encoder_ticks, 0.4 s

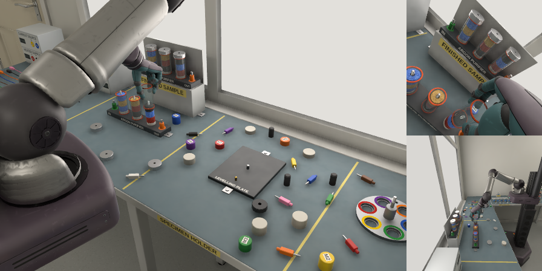R joints -15 67 53 86 75 -49 -90, 501 440 141, 0 0 -100, 93 38 0, 32, tips 15 22 124, 24 69 125, 6 70 125, -10 42 56, -22 42 51. Torso joints 784. Base. Camera -9 -525 665, 51 67 -55, 78 -62 -4
1875,2815,2649,3023,2901,1494,1026,32,15,22,124,24,69,125,6,70,125,-10,42,56,-22,42,51,784,0,0,2048

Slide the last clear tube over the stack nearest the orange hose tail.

1858,2861,2618,3009,2847,1512,1071,18,16,30,123,23,66,125,6,66,124,-10,42,56,-22,42,51,784,0,0,2048
